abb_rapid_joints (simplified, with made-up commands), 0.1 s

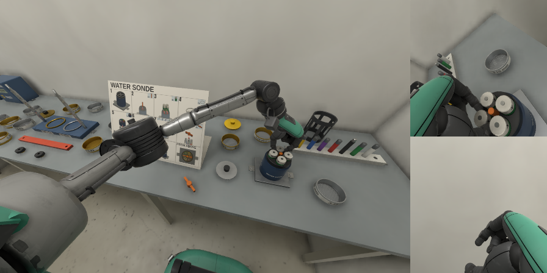R joints 148 14 -59 56 58 -98 34, 478 -96 771, 57 0 -82, 82 -1 57, 17, tips 15 24 124, 15 70 126, 6 43 74, -10 40 66, -22 39 60. L joints 76 5 -67 73 81 -70 -32, 493 -153 117, 0 0 -100, 1 100 0, 11, tips 15 -28 124, 15 -64 125, 7 -45 63, -10 -43 56, -22 -42 51. Torso joints 237. Base. Head 13 38. Camera 141 19 491, 68 18 -71, 22 -97 -3
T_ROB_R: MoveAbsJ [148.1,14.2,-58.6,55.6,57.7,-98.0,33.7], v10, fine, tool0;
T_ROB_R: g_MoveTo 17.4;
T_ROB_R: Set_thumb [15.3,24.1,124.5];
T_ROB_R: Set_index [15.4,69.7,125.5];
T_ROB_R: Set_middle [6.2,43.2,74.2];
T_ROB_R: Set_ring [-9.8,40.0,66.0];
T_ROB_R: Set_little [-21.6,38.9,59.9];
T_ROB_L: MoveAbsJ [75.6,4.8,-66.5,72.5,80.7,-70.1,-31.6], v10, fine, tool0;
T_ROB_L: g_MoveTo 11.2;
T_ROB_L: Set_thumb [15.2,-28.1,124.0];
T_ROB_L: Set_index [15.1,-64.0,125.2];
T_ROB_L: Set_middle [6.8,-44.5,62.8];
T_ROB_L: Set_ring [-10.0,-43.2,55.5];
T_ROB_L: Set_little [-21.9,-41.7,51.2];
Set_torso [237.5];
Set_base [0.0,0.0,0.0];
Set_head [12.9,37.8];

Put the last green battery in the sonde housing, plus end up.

T_ROB_R: MoveAbsJ [148.1,14.2,-58.6,55.5,57.7,-98.0,33.6], v10, fine, tool0;
T_ROB_R: g_MoveTo 17.6;
T_ROB_R: Set_thumb [15.2,24.2,124.5];
T_ROB_R: Set_index [15.3,69.9,125.5];
T_ROB_R: Set_middle [6.2,43.3,74.4];
T_ROB_R: Set_ring [-9.9,39.9,65.9];
T_ROB_R: Set_little [-21.3,38.9,59.9];
T_ROB_L: MoveAbsJ [75.6,4.8,-66.5,72.5,80.6,-70.1,-31.5], v20, fine, tool0;
T_ROB_L: g_MoveTo 12.5;
T_ROB_L: Set_thumb [15.2,-26.9,124.1];
T_ROB_L: Set_index [15.1,-65.4,125.2];
T_ROB_L: Set_middle [6.8,-44.5,62.7];
T_ROB_L: Set_ring [-10.4,-42.7,55.6];
T_ROB_L: Set_little [-21.3,-40.9,51.5];
Set_base [0.0,-0.1,0.0];
